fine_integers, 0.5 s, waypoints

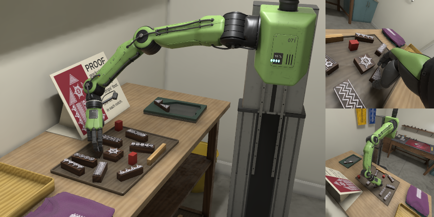R 148 -644 53, -1 7 -100, 98 22 1, 53, tips 15 13 124, 23 80 126, 6 81 126, -10 40 66. Base. Camera 1616 -116 854, -91 -17 -39, -20 98 3
14784,-64406,5255,-19318,-24135,-804,5283,1525,1269,12441,2343,8029,12570,612,8076,12562,-999,4036,6569,0,0,0

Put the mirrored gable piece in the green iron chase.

14774,-64405,4376,-19499,-24353,-385,5303,1532,1249,12441,2322,8034,12569,610,8019,12559,-997,4036,6578,-2,0,1
